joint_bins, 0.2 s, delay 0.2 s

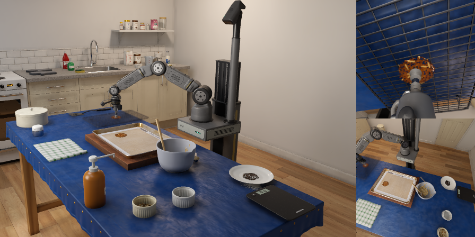R joints 53 55 8 69 -8 56 -44, 461 -448 868, 0 0 -100, 0 -100 0, 40. Torso joints 482. Base. Camera 1512 1634 1538, -59 -76 -28, -80 60 2

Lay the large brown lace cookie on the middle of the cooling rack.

127 123 128 130 128 131 129 255 128 128 128 128
